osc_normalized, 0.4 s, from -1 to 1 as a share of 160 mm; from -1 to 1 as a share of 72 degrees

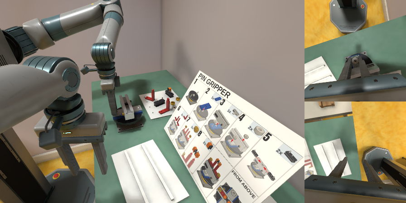R 486 -218 148, 0 1 -100, -100 -5 0, 64. L 465 121 89, 0 0 -100, -19 98 0, 25. Base. Camera 666 -472 519, -4 84 -55, 100 2 -3

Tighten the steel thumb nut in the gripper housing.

[0.000, 0.000, 0.000, 0.000, 0.000, 0.000, 0.00, 0.000, 0.000, 0.000, -0.001, 0.000, -0.665, 1.00, 0.000, 0.000, 0.000]
